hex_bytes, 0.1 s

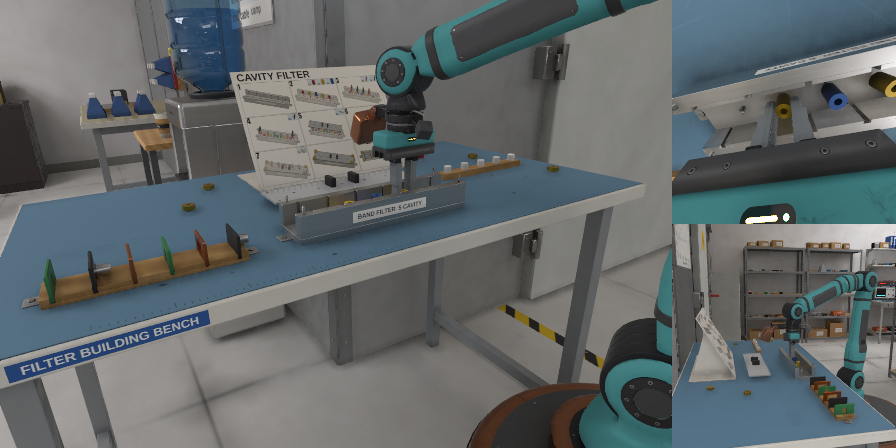R 121 254 828, 0 100 0, -88 0 -48, 18. Camera 295, -1 36 93, 100 4 0

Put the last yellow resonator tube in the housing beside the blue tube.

800800800800800800FFF
